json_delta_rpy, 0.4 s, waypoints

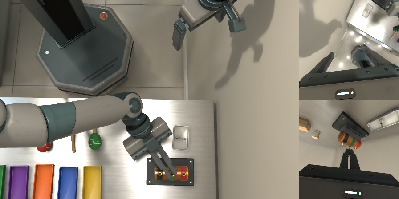R 814 -10 117, 84 0 -54, 0 100 0, 7. L 544 260 280, 0 0 -100, 0 -100 0, 128. Camera 717 -18 963, -14 10 -99, 57 82 0

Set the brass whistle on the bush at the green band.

{"right": {"position": {"x": 0.0, "y": 0.0, "z": -2.0}, "rotation": {"roll": 0.0, "pitch": -2.4, "yaw": 0.0}, "grip": 0.00}, "left": {"position": {"x": 0.3, "y": -0.2, "z": -0.1}, "rotation": {"roll": 0.1, "pitch": -0.1, "yaw": 0.0}}}
